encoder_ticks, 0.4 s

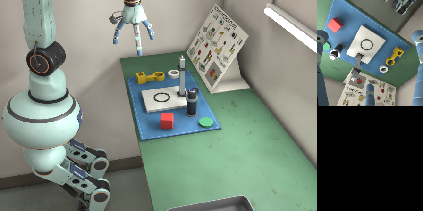R joints 26 -10 105 4 77 -116, 316 -139 313, 0 0 -100, 0 100 0, 142, tips 0 -82 147, 71 41 147, -71 41 147. Torso joints 249. Base. Camera 154 -1301 852, 16 80 -58, 97 -22 -3
2340,1939,3239,2094,2921,725,142,0,-82,147,71,41,147,-71,41,147,249,0,0,2048

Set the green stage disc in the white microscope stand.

2342,1940,3238,2094,2921,723,142,0,-82,147,71,41,147,-71,41,147,249,-1,-43,2048
